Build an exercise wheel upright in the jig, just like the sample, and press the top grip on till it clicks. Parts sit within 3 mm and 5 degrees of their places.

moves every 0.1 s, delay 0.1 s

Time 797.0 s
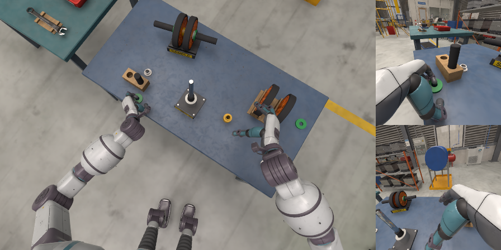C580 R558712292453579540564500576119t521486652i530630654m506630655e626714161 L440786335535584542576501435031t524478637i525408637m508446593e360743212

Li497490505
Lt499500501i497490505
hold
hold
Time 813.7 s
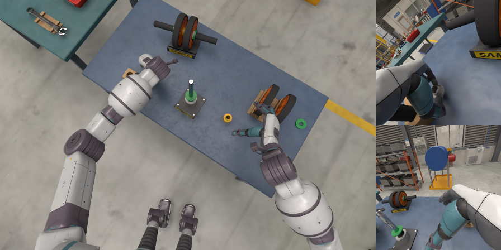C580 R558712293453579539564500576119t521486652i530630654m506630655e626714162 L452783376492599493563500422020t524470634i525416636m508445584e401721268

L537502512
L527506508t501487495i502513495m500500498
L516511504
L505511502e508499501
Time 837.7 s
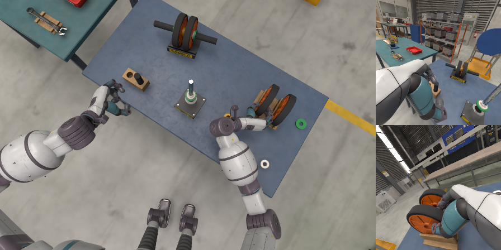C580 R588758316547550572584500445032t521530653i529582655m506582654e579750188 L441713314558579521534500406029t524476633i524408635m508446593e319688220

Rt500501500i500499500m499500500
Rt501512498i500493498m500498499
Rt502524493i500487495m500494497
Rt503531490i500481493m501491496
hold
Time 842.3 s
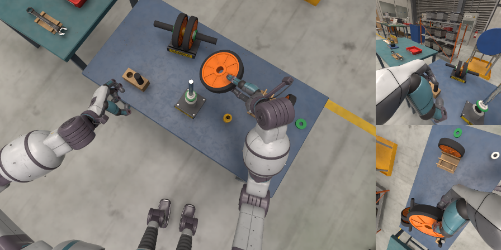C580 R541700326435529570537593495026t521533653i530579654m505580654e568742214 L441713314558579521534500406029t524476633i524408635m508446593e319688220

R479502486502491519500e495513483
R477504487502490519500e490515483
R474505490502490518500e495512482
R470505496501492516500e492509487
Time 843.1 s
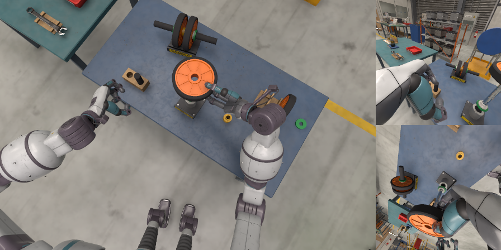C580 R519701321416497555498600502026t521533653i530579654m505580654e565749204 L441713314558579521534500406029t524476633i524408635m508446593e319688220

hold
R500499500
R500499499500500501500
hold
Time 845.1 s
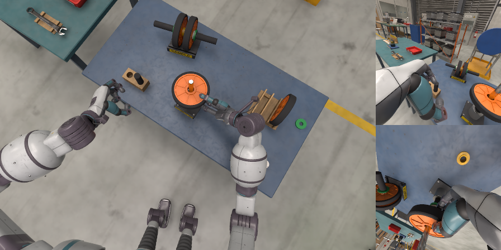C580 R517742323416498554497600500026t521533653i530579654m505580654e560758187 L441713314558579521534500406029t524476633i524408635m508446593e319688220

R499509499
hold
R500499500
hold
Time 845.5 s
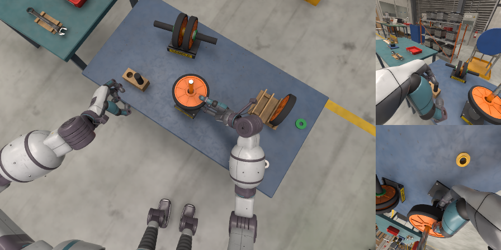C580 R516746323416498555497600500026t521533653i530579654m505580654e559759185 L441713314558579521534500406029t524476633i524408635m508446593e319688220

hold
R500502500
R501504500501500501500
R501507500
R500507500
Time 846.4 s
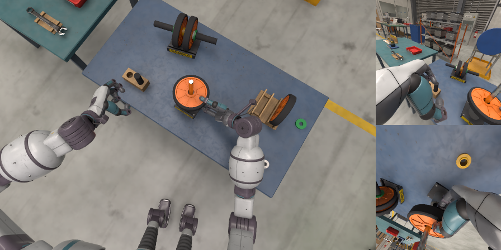C580 R517750323416497555497600501026t521533653i528579654m507580654e559760183 L441713314558579521534500406029t524476633i524408635m508446593e319688220

hold
hold
Rt503527492i500482494m500491497
R500500500500500500500t501512497i500492498m500496499
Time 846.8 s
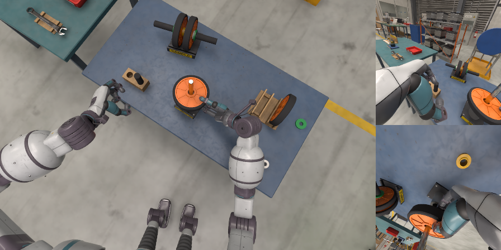C580 R517750323416497555497600501026t521533653i528579654m506580654e559760183 L441713314558579521534500406029t524476633i524408635m508446593e319688220

Rt500499500i500500501m501500500
Ri500501500m500501500
Rm500501500
R500500499t500500499i500501500m500501500
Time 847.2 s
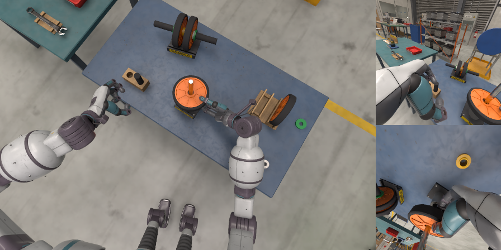C580 R517750323416497555497600501030t521531653i528581655m506581654e559760183 L441713314558579521534500406029t524476633i524408635m508446593e319688220

R506500495t500499500i500502500m500502500
R513500491t500495500i500506500m500506500
R522499485t500494500i501508499m500509499
R528497481t500497500i501506499
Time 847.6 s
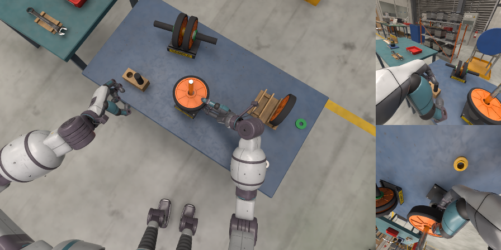C580 R520750321416497555497600501037t521528653i528585655m506585654e560760182 L441713314558579521534500406029t524476633i524408635m508446593e319688220

R531493480500500500500i501502500m500503500
R529489482
R521487486m499498501
R513490491
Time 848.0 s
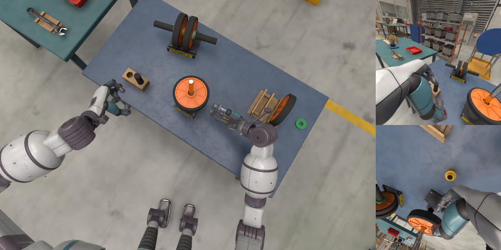C580 R532747313417497555497600501043t521526653i529589654m506590654e567759175 L441713314558579521534500406029t524476633i524408635m508446593e319688220

R506494496
hold
hold
R500500500
Rt500498500i500502500m500502500
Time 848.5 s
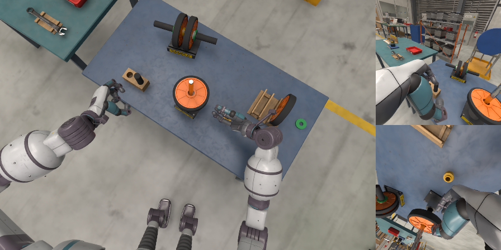C580 R534745311416497555497600501042t521526653i529589655m505589655e569758174 L441713314558579521534500406029t524476633i524408635m508446593e319688220

R501501499500500497500t500495500i500506500m500506500
R503503499500499494500t500493500i500507500m500507500
R505504498501498490500
R506506497502498486500
R507508496502497483500
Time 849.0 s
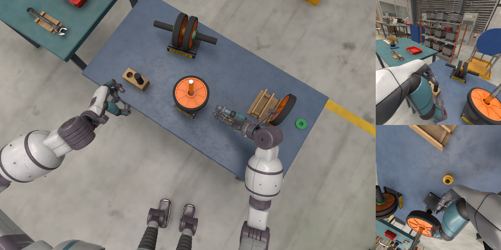C580 R535746311416503554505600501055t521521653i529596655m505596655e572757174 L441713314558579521534500406029t524476633i524408635m508446593e319688220

R508508495501497482500
R508508495501497481500
R507508495502497481500
R506508496502497481500
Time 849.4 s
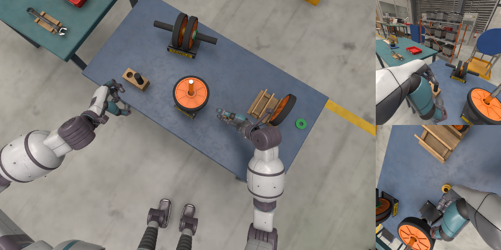C580 R539751309417523551529596504056t521520653i529596655m505596655e579754173 L441713314558579521534500406029t524476633i524408635m508446593e319688220

R507509496502497481500
R507508495502497481500
R507509495501497481500
R506509495501498481500
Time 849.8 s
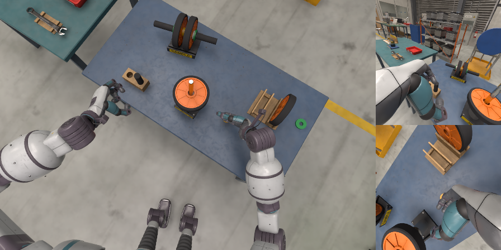C580 R542755307424543548553584509056t521520653i529596655m505596655e585751172 L441713314558579521534500406029t524476633i524408635m508446593e319688220

R506509495501497481500
R505509495502497481500
R505509496502497481500
R505510495502497482500
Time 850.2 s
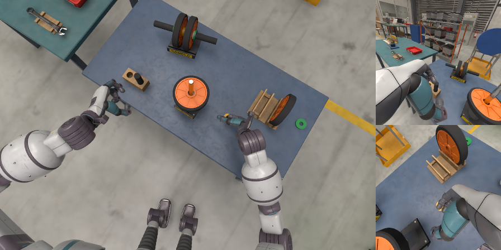C580 R545759304436561546574566514056t521520653i529596655m505596655e590748172 L441713314558579521534500406029t524476633i524408635m508446593e319688220

R505509495502497482500e510493500
R506510495502497481500e510493500
R505510495502497481500e507494501
R505511495501497481500e505495500
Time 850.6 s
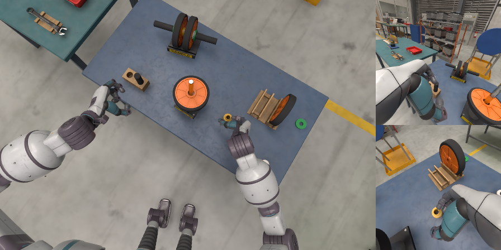C580 R548764303452575546588544519056t521520653i529596655m505596655e594746172 L441713314558579521534500406029t524476633i524408635m508446593e319688220

R505511495501498481500e505496500
R505511495502498481500
R505511494502497482500
R505509495502497483500
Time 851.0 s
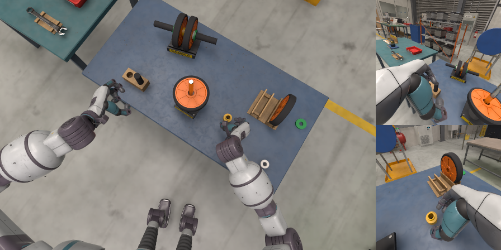C580 R551769300472584546595519523056t521520653i529596655m505596655e596744171 L441713314558579521534500406029t524476633i524408635m508446593e319688220

R504509496501498485500
R502508497501499489500
R501505499501499493500
R501502499500499496500
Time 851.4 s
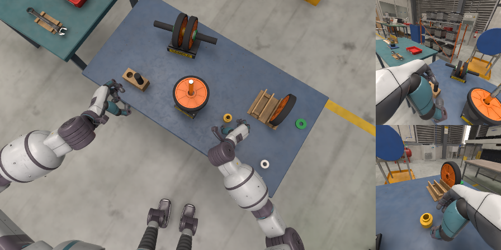C580 R553772299489587547596498526056t521520653i529596655m505596655e597744171 L441713314558579521534500406029t524476633i524408635m508446593e319688220

R501500500
hold
hold
R498501506e499500506
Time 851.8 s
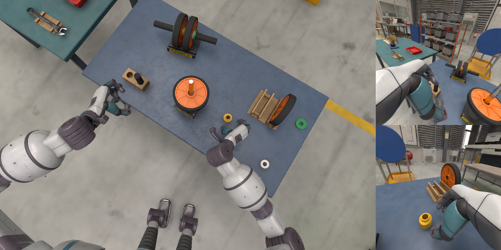C580 R554773298491588547596495527056t521520653i529596655m505596655e597743171 L441713314558579521534500406029t524476633i524408635m508446593e319688220

R496503512e495501511
R493505519e491503516
R493507521e488504517
R494509519e489504514
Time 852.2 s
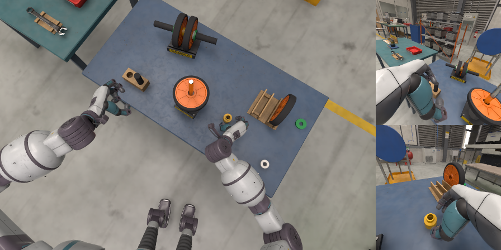C580 R552775304491588547596495527056t521520653i529596655m505596655e595744175 L441713314558579521534500406029t524476633i524408635m508446593e319688220

R496511513e492504509
R497512508e494503504
R498510504e496503501
R500506502e499501499
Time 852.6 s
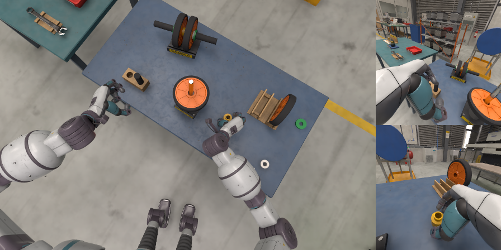C580 R550779309491588547596495527056t521520653i529596655m505596655e591746179 L441713314558579521534500406029t524476633i524408635m508446593e319688220

Re500501499
hold
Rt500503500i500498500m500498500
Rt500507500i500495500m500494500
Rt500506500
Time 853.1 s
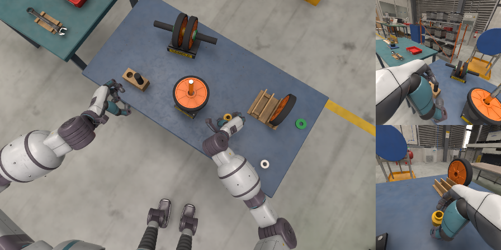C580 R550780309491588547596495527056t521520653i529596655m505596655e590746179 L441713314558579521534500406029t524476633i524408635m508446593e319688220

Rt500504500i500495500m500494500
Rt500503500i500495500m500494500
Rt500503500i500495500m500494500
Rt500503500i500495500m500494500
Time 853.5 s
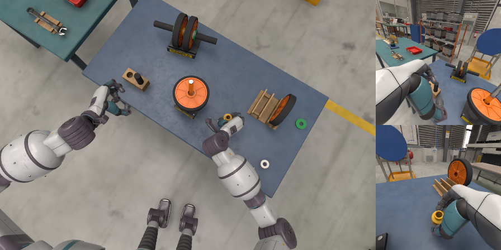C580 R550780309491588547596495527043t521526653i529589655m505588655e591746179 L441713314558579521534500406029t524476633i524408635m508446593e319688220

Rt500499500i500495500m500499500
Rt500502500i500499500m500498499
Rt501509499i500496499m500497499
Rt501516497i500493498m501495498
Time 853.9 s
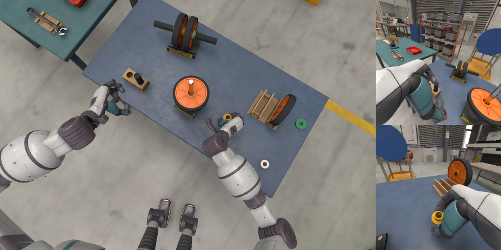C580 R550780309491588547596495527039t521526653i529586655m505585655e591746179 L441713314558579521534500406029t524476633i524408635m508446593e319688220

hold
Rt501512498m500494499
hold
hold
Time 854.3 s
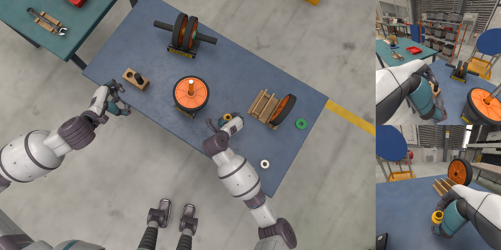C580 R550780309491588547596495527036t522528653i530585654m505585655e591746179 L441713314558579521534500406029t524476633i524408635m508446593e319688220

hold
hold
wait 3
R500496500
R500492500
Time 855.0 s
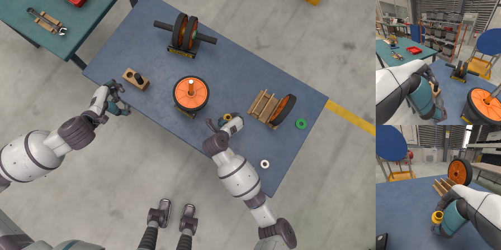C580 R550780309491588547596495527036t522528653i530585654m505584655e591746179 L441713314558579521534500406029t524476633i524408635m508446593e319688220

R500487500
R500483500
R499473501e505494507
R497464502500498500500e508491510
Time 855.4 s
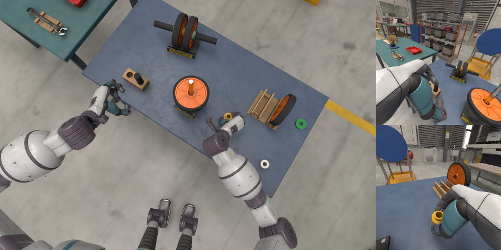C580 R550774309491588548596495527036t522528653i530585654m505584655e591745180 L441713314558579521534500406029t524476633i524408635m508446593e319688220

R492459504500494500500t500513498i500493499e509489512
R487459505500491500500t500512498m501495498e509490514
R484459508500488500500e509488516
R482460509500486500500e509487517
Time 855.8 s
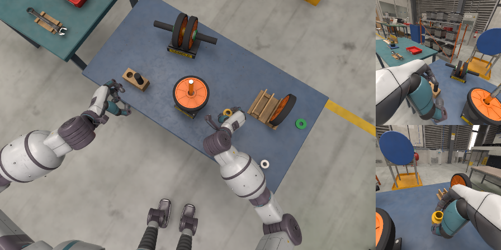C580 R546758311487587547593494536036t521528653i530585655m506584655e594741185 L441713314558579521534500406029t524476633i524408635m508446593e319688220

R481459509500486501500t500514497i500492498m500494498e508486517
R481460509500486501500t501516497i500491498m500493498e507486518
R481460509500486500500t501517496i500490497e507485520
R481461509500485500500e506485521
